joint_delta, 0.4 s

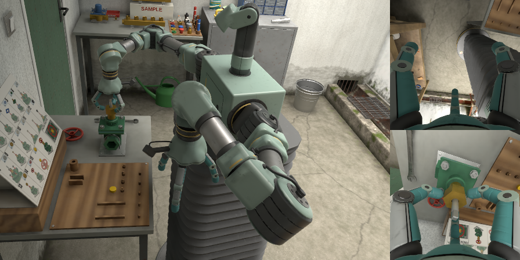R joints 83 73 -84 121 -130 110 127, 395 -374 182, 3 -2 -100, 41 91 -1, 49, tips 0 -32 133, 28 17 134, -28 16 134. L joints 119 68 -81 137 -105 133 -35, 278 298 366, 0 0 -100, 50 -87 0, 142, tips 0 82 147, 71 -41 147, -71 -41 147. Torso joints 413. Base. Camera 487 890 967, -29 -77 -57, -95 29 9

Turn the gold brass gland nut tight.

R514503483501510488303501t500500499i500500500m500500500 B500500500
